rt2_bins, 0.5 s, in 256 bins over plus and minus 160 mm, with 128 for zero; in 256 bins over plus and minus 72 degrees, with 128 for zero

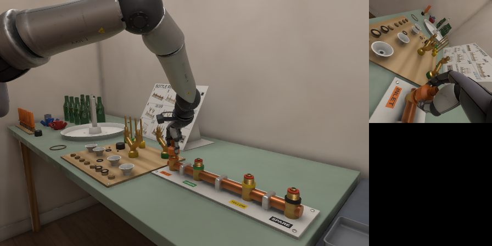R 472 -295 72, 1 1 -100, 62 78 1, 30, tips 13 18 104, 20 60 105, 5 60 105, -8 35 47. Base. Camera -184 -717 318, 85 49 -20, 50 -87 -1

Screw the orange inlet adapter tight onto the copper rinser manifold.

0 127 128 124 128 128 126 207 128 128 128 128 128 128 128 128 128 128 128 128 128 128 128
